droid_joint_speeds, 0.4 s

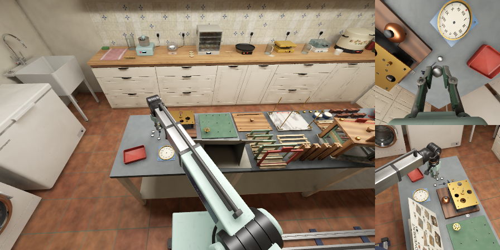R joints -27 89 135 135 0 -89 -21, 698 336 157, 0 0 -100, -75 66 -1, 24. Torso joints 711. Base. Head -2 48. Camera 34 167 900, 67 -3 -74, -4 -100 0

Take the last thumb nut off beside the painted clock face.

[-0.08, -0.28, 0.002, 0.002, 0.00, 0.28, 1.53, 1.00, 0.000, 0.000, 0.000, 0.000, 0.00, 0.00]
